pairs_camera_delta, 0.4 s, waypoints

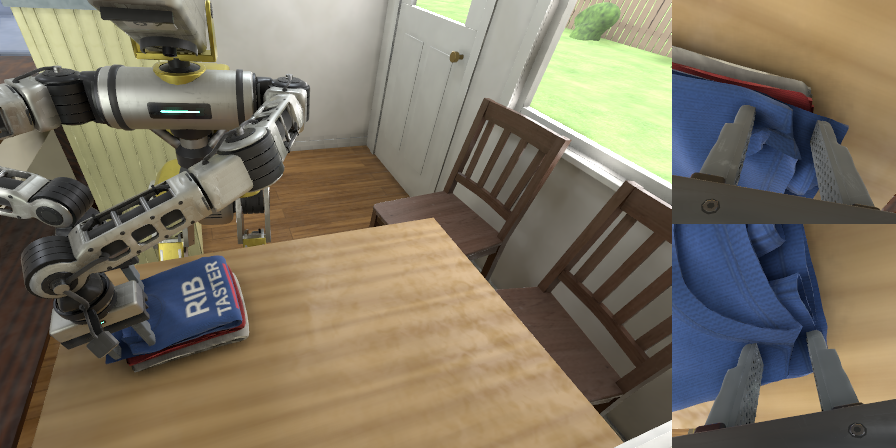R -401 125 663, 7 76 65, -94 26 -21, 35. L -340 200 579, 4 70 71, -91 32 -27, 43. Base. Camera 1395, 9 -77 -64

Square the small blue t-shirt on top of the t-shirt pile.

R: position x=+2 y=+1 z=+3 grip=-8 | L: position x=+4 y=+0 z=+1 rotation rx=+0.1 ry=+0.0 rz=+0.0 grip=-10 | base forward=+0 left=+0 turn_left=+0.0
